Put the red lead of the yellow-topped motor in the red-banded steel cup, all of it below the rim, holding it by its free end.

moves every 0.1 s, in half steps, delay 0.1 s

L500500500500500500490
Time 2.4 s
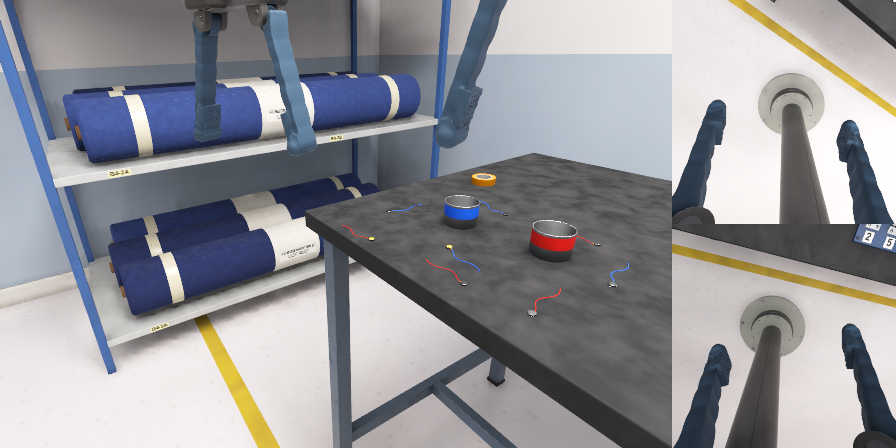C524 R536515311500600500582500442124e591464250 L478521355500600500582500443124e402464388

L506504515500490500500
L518512538501476497471
L535522570501454495500
L548534600500432493476
L558544621502418492500
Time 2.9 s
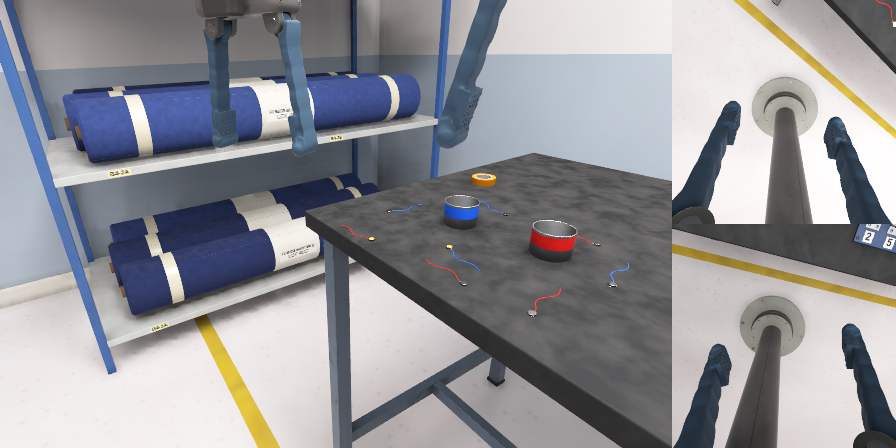C524 R536515311500600500582500443124e591464250 L481523361501600500589499455089e402466388

L563552633502410492478
L564558634504406491500
L564562634504406491478
L562570631505406488500
L561578629505406488492e543568502
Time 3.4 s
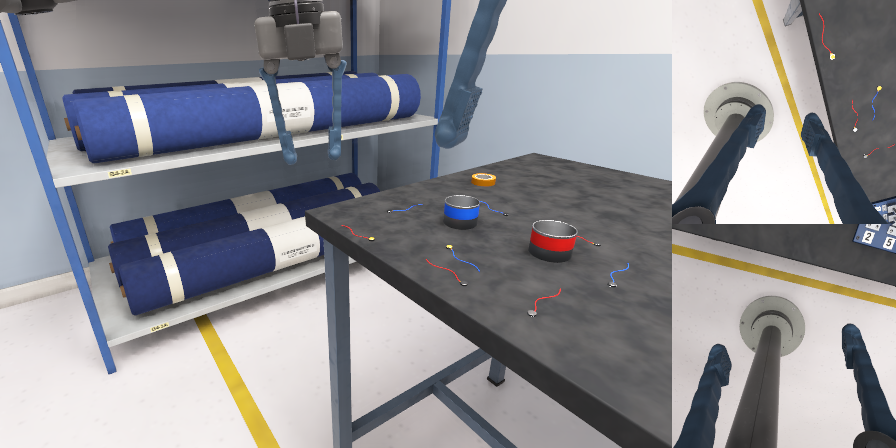C524 R536515311500600500582500443124e591464250 L494533386505600503599494514039e406473390

L557590620505406488500
L553600613504406491500
L544600593504416491500
L532588569505430492500
L521564543505452492500
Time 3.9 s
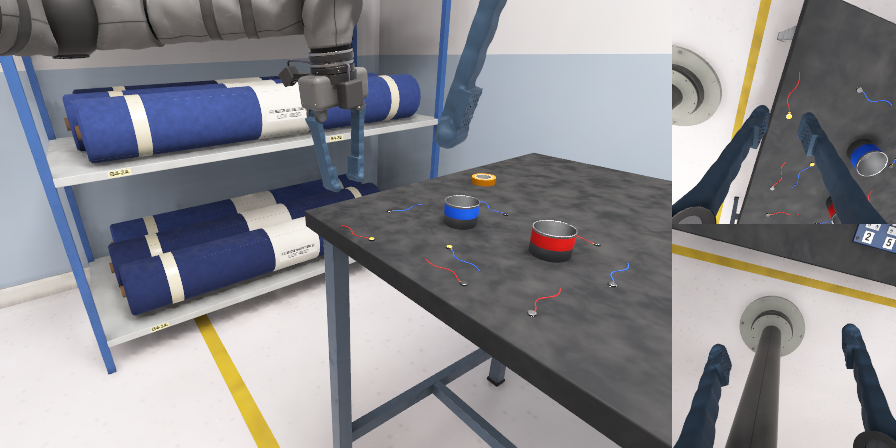C524 R536515311500600500582500442124e591464250 L504551408508599508572489568034e415487389

L511538522
L506516510502488496500
hold
hold
hold
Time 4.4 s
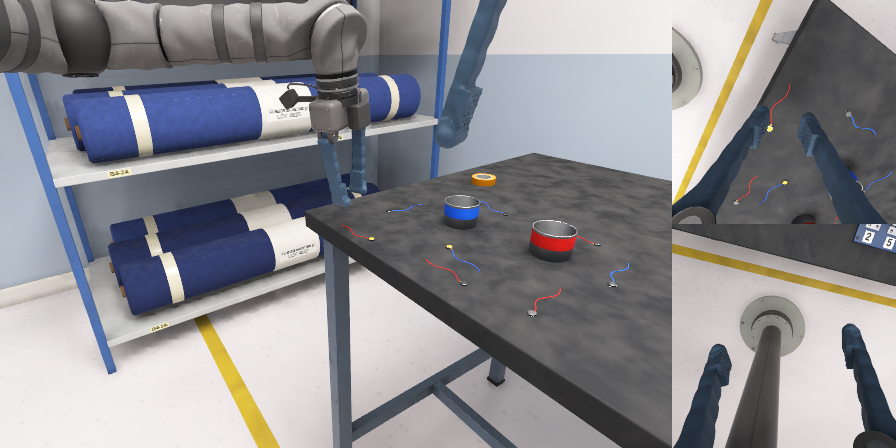C524 R536515311500600500582500443124e591464250 L506557412509599511560486579034e418492389

L502504499500500500466
L504516507
L508532514
L509546515
L508554514
L505556509
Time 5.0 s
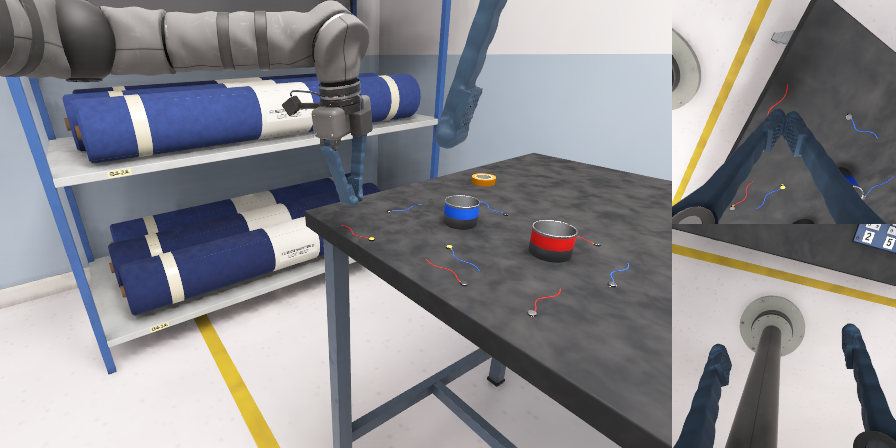C524 R536515311500600500582500442124e591464250 L507562414508599511560486579000e420495388

L501556506
L502548503
L501538502
L501530502
L500524500
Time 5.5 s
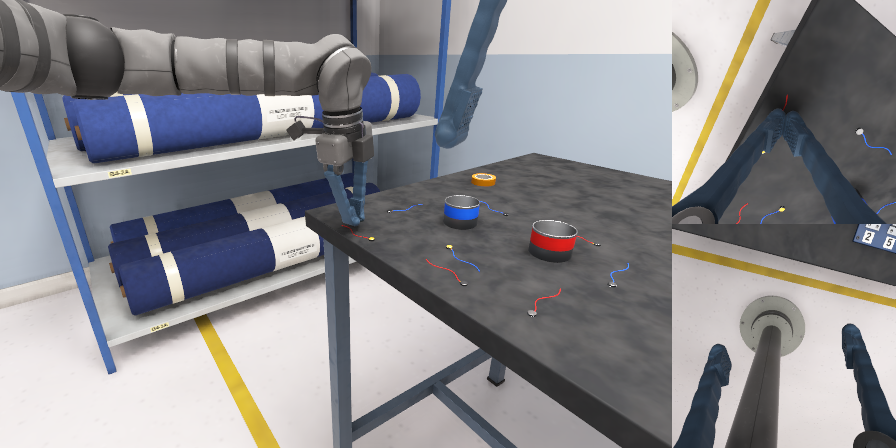C524 R536515311500600500582500443124e591464250 L507571415508599511560487579000e421499387

L499518498
hold
L500504500
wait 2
L491504512
L480504526
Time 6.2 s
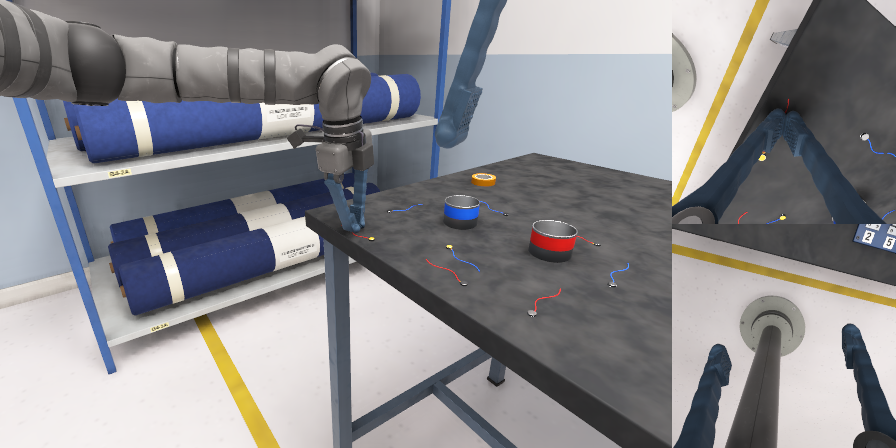C524 R536515311500600500582500443124e591464250 L508574415509599511560486579000e421501387

L467504545
L456504559
L450506569e474504504
L450504572
L448506573
